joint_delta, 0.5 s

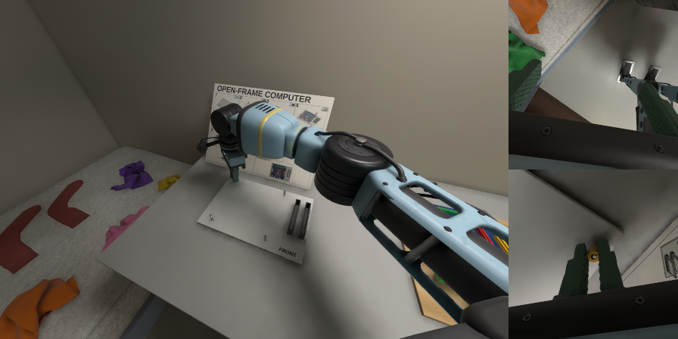R joints 120 -2 -90 41 89 -89 -60, 652 -20 34, 0 0 -100, 97 23 0, 13. L joints 131 94 -89 124 -85 99 -150, 358 460 102, -1 0 -100, 0 -100 0, 110. Torso joints 331. Base. Camera 222 -14 439, 74 -13 -66, -17 -99 0

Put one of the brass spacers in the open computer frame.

R501498470495523519498497 L501500501500501502500500 T499 B500500500
